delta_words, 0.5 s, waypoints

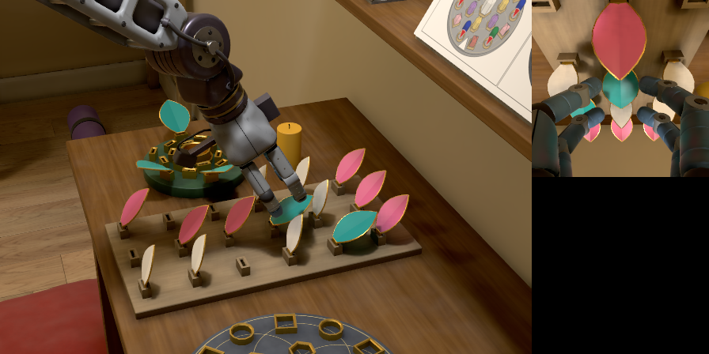R 17 598 940, 43 89 16, -34 0 94, 36, tips 19 -26 146, 18 26 146, -18 26 146, -18 -26 146. Base. Camera 678, 0 52 85, 100 0 0

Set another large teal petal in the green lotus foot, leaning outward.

R right 11 down 23 away 5 tipaway 0 open 1t500500500i500500500m500501500r500500500
